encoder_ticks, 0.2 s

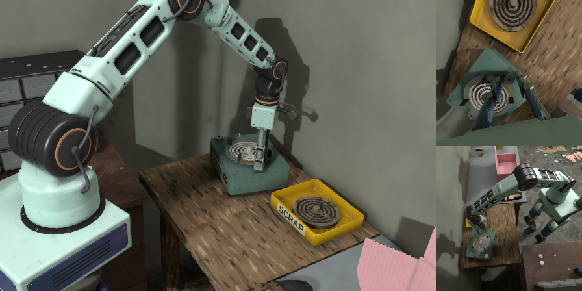R joints -5 54 -15 78 15 50 52, 623 -44 111, 0 0 -100, -91 -41 0, 35. Torso joints 428. Base. Camera -310 -622 792, 68 53 -51, 64 -77 5
1993,2657,1881,2938,2224,2618,2639,35,428,0,0,2048

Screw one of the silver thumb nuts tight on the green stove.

2046,2652,1962,2934,2146,2614,2350,35,428,0,0,2048
